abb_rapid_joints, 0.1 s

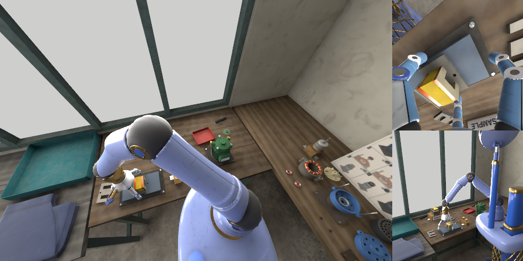R joints -58 43 15 99 -17 40 42, 238 449 39, 1 0 -100, 78 63 0, 128, tips 0 -71 146, 63 36 146, -63 37 146. Torso joints 537. Base. Camera 15 143 754, 61 -7 -79, -11 -99 0
MoveAbsJ [-57.7,43.3,14.6,99.3,-16.7,39.5,42.5], vmax, fine, tool0;
g_MoveTo 128.2;
Set_thumb [0.0,-71.4,146.2];
Set_index [62.7,36.2,146.3];
Set_middle [-62.6,36.5,146.4];
Set_torso [536.9];
Set_base [0.0,0.0,0.0];

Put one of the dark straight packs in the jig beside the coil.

MoveAbsJ [-56.8,40.9,15.5,99.4,-16.1,41.9,41.0], vmax, fine, tool0;
g_MoveTo 127.3;
Set_thumb [0.0,-71.3,146.2];
Set_index [62.5,35.9,146.3];
Set_middle [-61.6,36.2,146.3];
